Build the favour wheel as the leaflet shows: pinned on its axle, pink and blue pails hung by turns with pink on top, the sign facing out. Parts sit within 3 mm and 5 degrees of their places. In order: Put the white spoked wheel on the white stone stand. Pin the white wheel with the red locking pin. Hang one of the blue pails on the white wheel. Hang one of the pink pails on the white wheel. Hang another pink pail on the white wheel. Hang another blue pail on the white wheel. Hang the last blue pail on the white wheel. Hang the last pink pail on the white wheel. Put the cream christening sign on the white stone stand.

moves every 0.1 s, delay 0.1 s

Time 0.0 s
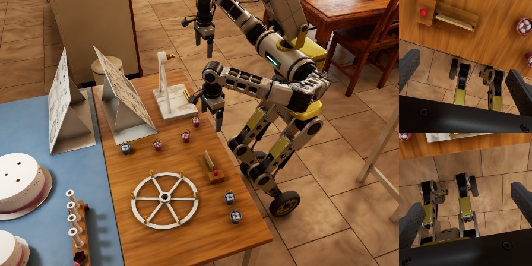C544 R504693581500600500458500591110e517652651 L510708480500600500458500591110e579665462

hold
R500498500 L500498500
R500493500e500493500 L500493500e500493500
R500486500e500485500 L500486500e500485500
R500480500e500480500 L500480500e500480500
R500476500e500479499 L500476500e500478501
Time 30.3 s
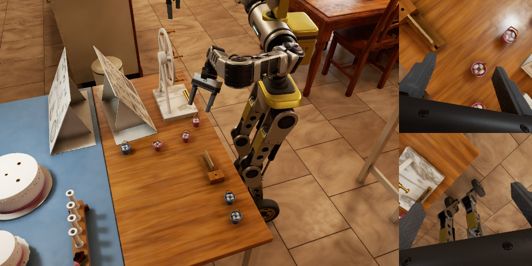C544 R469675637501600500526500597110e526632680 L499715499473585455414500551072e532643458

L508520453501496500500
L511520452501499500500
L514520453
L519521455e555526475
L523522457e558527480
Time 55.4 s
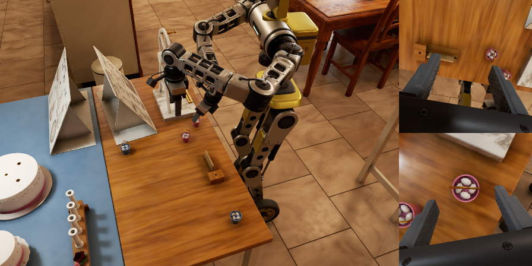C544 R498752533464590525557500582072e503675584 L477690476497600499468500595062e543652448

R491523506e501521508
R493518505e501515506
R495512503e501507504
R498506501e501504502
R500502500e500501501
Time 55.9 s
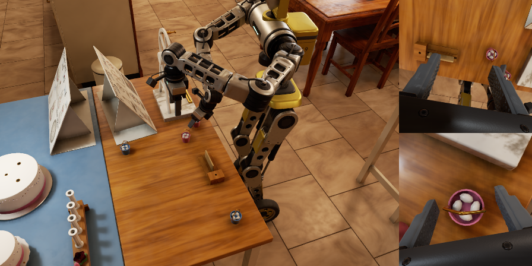C544 R494760535464590525557500582072e504682587 L477690476497600499468500595062e543652448

hold
R500499500500500500460
R500500500500500500460
R500500500500500500460
R500500500500500500490
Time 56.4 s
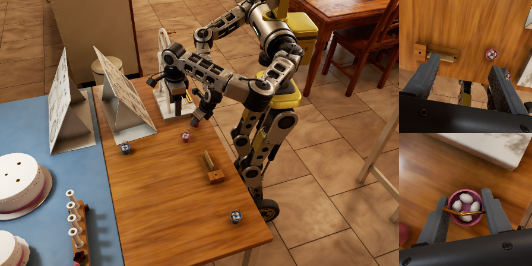C544 R494760535464590525557500582040e504682586 L477690476497600499468500595062e543652448

R500500500500500500490
R500500500500500500490
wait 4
R500491503
R500481507500499500500
R499475518500494500500
R499472528500489500500
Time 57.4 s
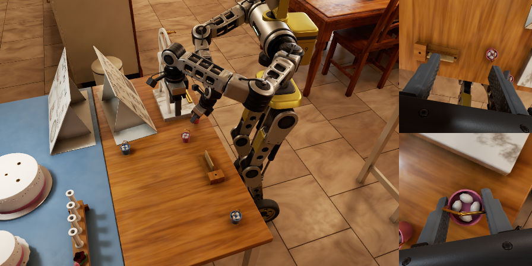C544 R494753539463590523554501584040e500677591 L478690476497600499468500595062e543652448

R498472531500485499500
R497476530501482499500
R495479530501482500500
R494481531500482500500
R493483532500481500500
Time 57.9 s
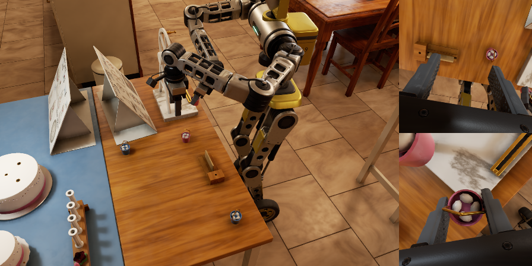C544 R492740556457590510524501597040e492663613 L478690476497600500468500595062e543652448

R492485532500481500500
R491486532500482500500
R490487532500482500500
R489487533500482500500
R488487533501482500500
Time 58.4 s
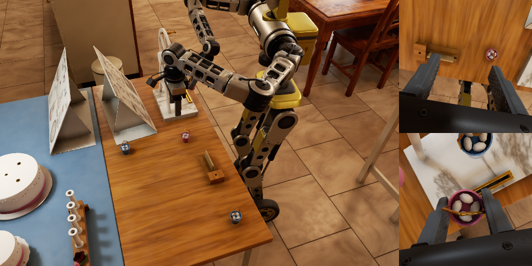C544 R487732574457590494488501599040e493652640 L477690476497600499468500595062e543652448

R487488532501482500500
R486488530500481500500
R484487529500481500500
R481486529500482500500e530494543
R475483529500485500500e530500538
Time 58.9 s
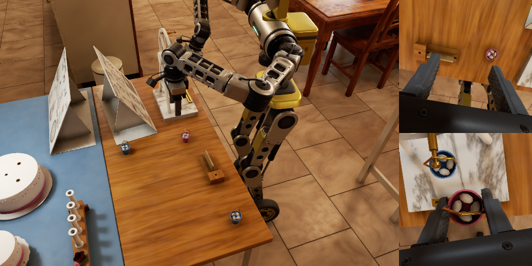C544 R479725590461590479454501589040e507645667 L478690476497600500468500595062e543652448

R470482528500488500500
R473485520
R479489512
R488494506
hold
